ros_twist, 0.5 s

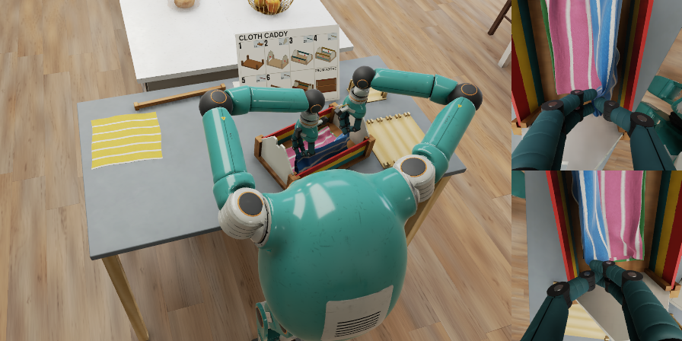R 422 -254 990, 2 1 -100, 96 29 2, 0, tips 0 1 143, 12 -2 145, -12 1 145. L 368 -65 978, 2 0 -100, -96 -29 -2, 0, tips 0 5 142, 12 -8 146, -12 -8 146. Base. Camera -541 414 2090, 60 -21 -77, -27 -96 5

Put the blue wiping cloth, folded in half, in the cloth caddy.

right_twist: {linear: {x: 0.047, y: 0.014, z: -0.032}, angular: {x: 0.01, y: -0.03, z: 0.03}}
right_gripper: {position: 0.000}
right_thumb: {thumb_x: 0.000, thumb_y: 0.000, thumb_z: 0.000}
right_index: {index_x: 0.000, index_y: 0.000, index_z: 0.000}
right_middle: {middle_x: 0.000, middle_y: 0.000, middle_z: 0.000}
left_twist: {linear: {x: 0.044, y: 0.012, z: -0.029}, angular: {x: 0.01, y: -0.01, z: 0.03}}
left_gripper: {position: 0.000}
left_thumb: {thumb_x: 0.000, thumb_y: 0.000, thumb_z: 0.000}
left_index: {index_x: 0.000, index_y: 0.000, index_z: 0.000}
left_middle: {middle_x: 0.000, middle_y: 0.000, middle_z: 0.000}
cmd_vel: {linear: {x: 0.000, y: 0.000}, angular: {z: 0.000}}
